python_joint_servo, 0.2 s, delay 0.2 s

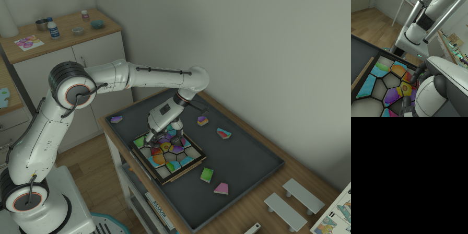R joints 3 33 81 -39 128 144, 541 -24 27, 0 0 -100, -97 24 0, 25, tips 24 35 155, 24 99 157, 9 64 89, -14 61 80, -32 60 72. Torso joints 357. Base. Camera 194 -623 807, 41 61 -68, 82 -58 -3
arm.servo_j([0.057, 0.578, 1.420, -0.686, 2.231, 2.515])
arm.gripper.move(0.025)
arm.move_thumb(0.024, 0.035, 0.155)
arm.move_index(0.024, 0.099, 0.157)
arm.move_middle(0.009, 0.064, 0.089)
arm.move_ring(-0.014, 0.061, 0.080)
arm.move_little(-0.032, 0.060, 0.072)
torso.move(0.357)
base.move(0.000, 0.000, 0.000)

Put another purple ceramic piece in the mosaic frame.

arm.servo_j([0.007, 0.634, 1.291, -0.869, 2.370, 2.301])
arm.gripper.move(0.024)
arm.move_thumb(0.024, 0.036, 0.155)
arm.move_index(0.023, 0.099, 0.157)
arm.move_middle(0.009, 0.063, 0.099)
arm.move_ring(-0.014, 0.058, 0.088)
arm.move_little(-0.030, 0.057, 0.079)
